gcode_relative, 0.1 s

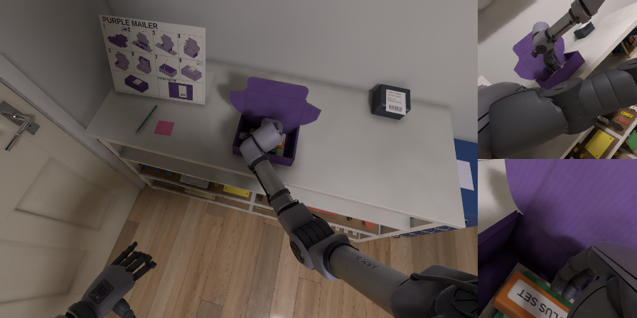R 585 -309 868, 0 0 -100, 78 -63 0, 56, tips 15 11 125, 24 82 125, 5 82 125, -14 83 122, -36 83 110. L 300 220 970, 13 -23 -97, -49 83 -26, 77, tips 120 3 40, 24 -89 123, 5 -87 120, -14 -84 117, -42 -112 96. Base. Camera 215 -26 1662, 38 -18 -91, -42 -91 0

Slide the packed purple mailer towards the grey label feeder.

T1 G91 G1 X-0.8 Y-0.3 Z16.0 A0.0 B0.0 C0.0 S56.1
T2 G91 G1 X0.0 Y0.0 Z0.0 A0.0 B0.0 C0.0 S76.2
